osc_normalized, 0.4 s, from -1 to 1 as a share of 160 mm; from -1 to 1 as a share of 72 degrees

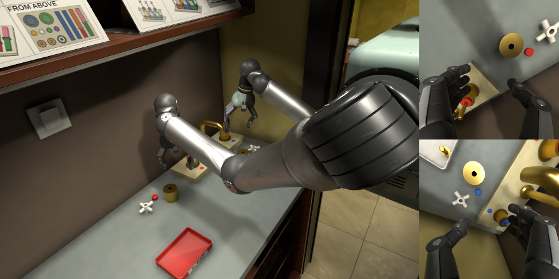R 637 -177 141, 20 9 -97, 70 68 21, 69, tips 0 -44 145, 23 42 146, 0 43 146, -23 42 146. L 661 134 99, -1 -1 -100, 58 81 -2, 70, tips 0 44 145, 23 -42 146, 0 -44 147, -23 -42 147. Base. Camera -14 564 664, 64 -57 -51, -70 -71 -9

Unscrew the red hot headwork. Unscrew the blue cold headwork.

[0.449, 0.014, -0.089, -0.018, 0.104, -0.246, -0.10, 0.000, 0.000, 0.000, 0.000, 0.000, 0.000, 0.000, 0.000, 0.000, 0.000, 0.000, 0.000, 0.100, -0.381, 0.040, 0.001, 0.002, -0.086, -0.09, 0.000, 0.000, 0.000, 0.000, 0.000, 0.000, 0.000, 0.000, 0.000, 0.000, 0.000, 0.000, 0.000, 0.000, 0.000]
